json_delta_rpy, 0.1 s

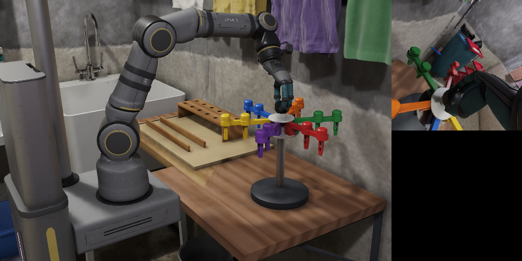R 456 -153 269, 0 0 -100, -25 -97 0, 28, tips 12 18 104, 17 60 105, 2 58 106. Base. Camera -318 -1054 632, 46 82 -34, 86 -50 -3

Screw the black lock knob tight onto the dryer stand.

{"arm": {"position": {"x": 0.1, "y": 0.5, "z": 0.0}, "rotation": {"roll": -0.2, "pitch": -0.1, "yaw": 11.2}, "grip": 0.37, "middle": {"middle_x": -0.2, "middle_y": 1.0, "middle_z": 0.1}}}
